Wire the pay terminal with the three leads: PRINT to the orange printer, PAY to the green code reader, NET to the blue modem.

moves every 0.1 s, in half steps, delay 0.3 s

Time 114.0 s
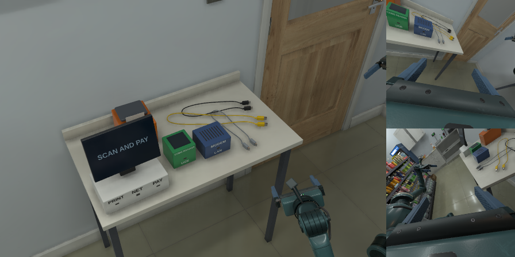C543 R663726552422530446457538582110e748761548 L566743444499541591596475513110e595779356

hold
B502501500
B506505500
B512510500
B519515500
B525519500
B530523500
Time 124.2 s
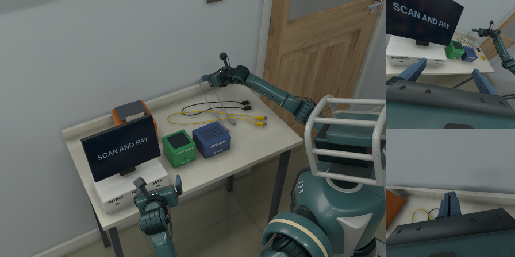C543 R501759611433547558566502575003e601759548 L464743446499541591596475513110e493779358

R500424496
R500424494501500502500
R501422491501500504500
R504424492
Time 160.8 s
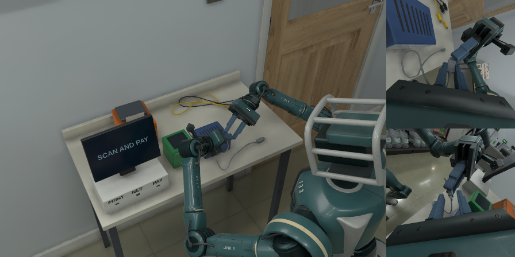C543 R524759516445542428424439522030e620772549 L523761512565542563561421491017e495782417

R497464533493512494500 L486512490499490515500
R470462517489518493500 L480520486499486522500
R448464504486522492500 L474524482499482526500
R437464498484524491500 L472526481498480529500
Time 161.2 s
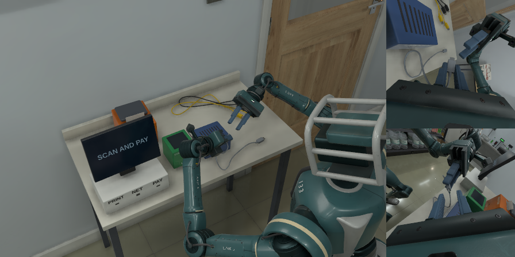C543 R526753523442541430424441528030e622769550 L522762511560546565565425493017e494781415

R435464496484526491500 L471526479498480529500
R437468496484526491500 L469526480498480529500
R442478498483524489500 L467526480498480530500
R445494501484524487500 L464528483497480531500e495502474
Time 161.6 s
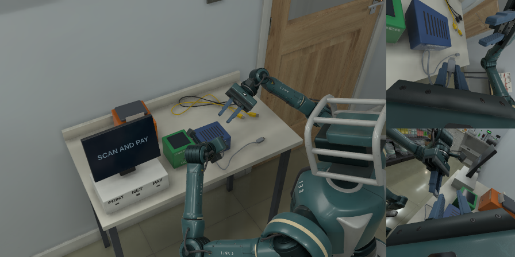C543 R514745524433538436427450547030e614765550 L516768507540557572580440504017e491781408

R450510504484524485500 L460528485496480529500
R457520505483524483500 L457526486498480529500
R459526505482522481500 L455526487498480530500
R459526505484522480500 L457526486498480530500
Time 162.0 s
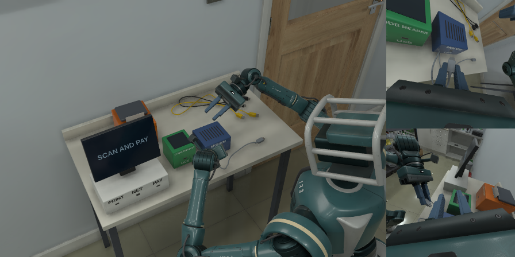C543 R502743524426538444433464565030e607762549 L508773503515565575589459518017e489781402

R459526505485522482500 L454524485498478529500
R461526504483522483500 L456524484498480529500
R462526506483522483500 L457524486498480529500
R463522505486520484500 L461520487499482526500
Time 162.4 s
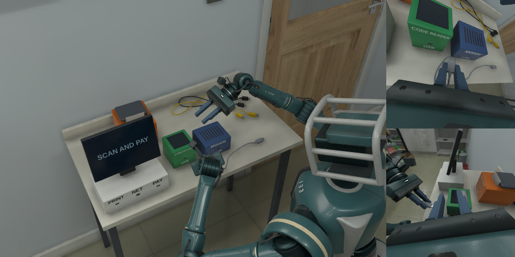C543 R493749525423542452441482579030e602761548 L498779500489566574593480532017e488781397

R474516503489516487500 L471514490499486520500
R484512502495510491500 L482508492499490513500
R492506501497504497500 L492504496
R498502501499502498500 L497502499
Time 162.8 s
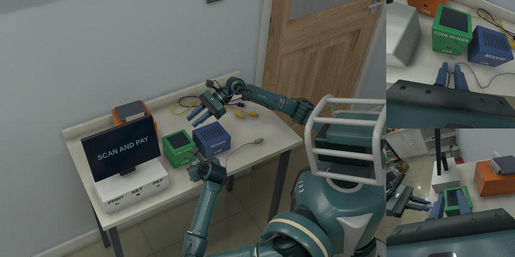C543 R485754525422546458452498587030e597759546 L490783498467562571590497544017e489782394

L498502501
R500500500
hold
hold
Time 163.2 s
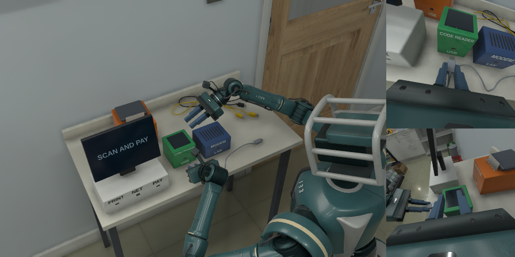C543 R485755526422547459454500589030e596759546 L489784497464562570589500546017e489782394

hold
R497506499 L499502503
R495514498 L498508505
R492526495 L495514510501500502500
R489534493 L495518515
R487538494 L494520517
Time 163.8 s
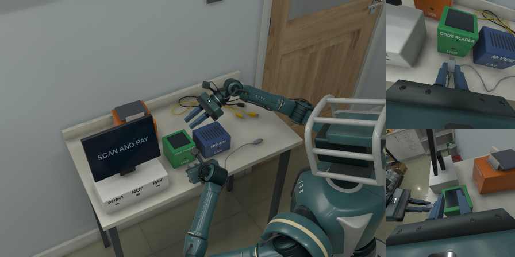C543 R484756525422547459454500589030e596760546 L489784498464562570589500546017e489782394

R485536495 L494520517
R490528495 L494516513502500499500
R495518498 L496510508
R497508499
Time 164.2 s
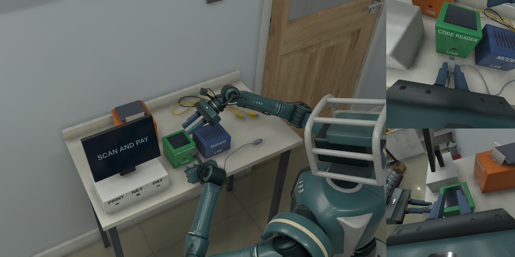C543 R481764524422547459453500589030e595763544 L487789501464561570589500546017e490784395

hold
L500500500
hold
hold
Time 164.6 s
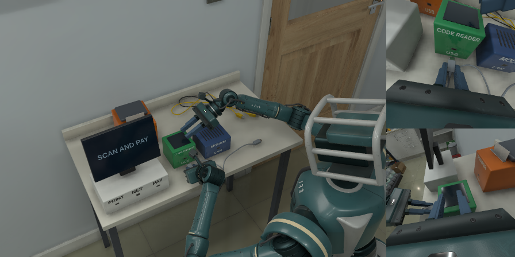C543 R480766524422547459454500589030e595764544 L487790502464561571589500546017e490785396

R497506499 L496498508
R492512496 L492496514
R489518493 L490494519
R489520493 L489494521501498502500
R492518495 L492496520
R495514498 L492500514500500500500
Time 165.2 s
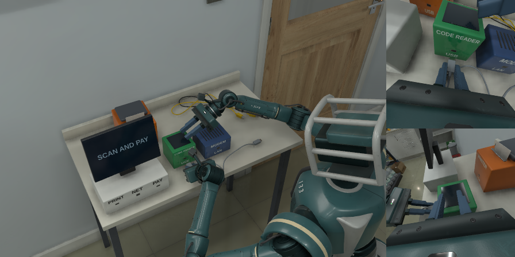C543 R479768523422547459454500589030e594765543 L486789504464561570589500546017e490784398

R498510501 L495500510
R501510502 L495500508
R501512502
hold
